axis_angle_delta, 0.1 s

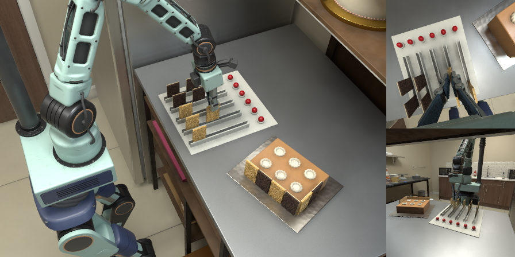R 475 32 107, 17 0 -99, -1 -100 0, 7. Base. Camera 6 -821 1140, 27 58 -77, 91 -42 1

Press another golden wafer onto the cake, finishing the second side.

position: 1.1 -2.0 1.8; rotation: -0.27 -0.09 0.96 1.3; gripper: 0.8
base: 0.0 0.0 0.0
